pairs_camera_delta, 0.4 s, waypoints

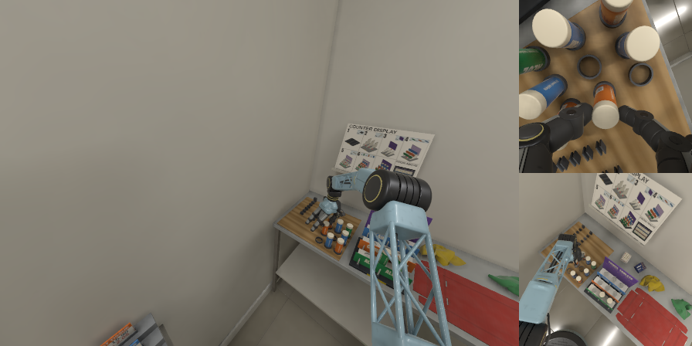R 409 303 1053, -1 89 45, -96 12 -26, 28, tips 0 -27 176, 30 117 163, 0 25 178, -30 115 165. Base. Camera 855, 0 -89 -46

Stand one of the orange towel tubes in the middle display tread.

position x=+14 y=-46 z=-40 rotation rx=+0.1 ry=-0.4 rz=-0.2 grip=-15 thumb thumb_x=+0 thumb_y=+11 thumb_z=-3 index index_x=+0 index_y=-13 index_z=+9 middle middle_x=+0 middle_y=-16 middle_z=-5 ring ring_x=+0 ring_y=-10 ring_z=+7 | base forward=+0 left=+0 turn_left=+0.0
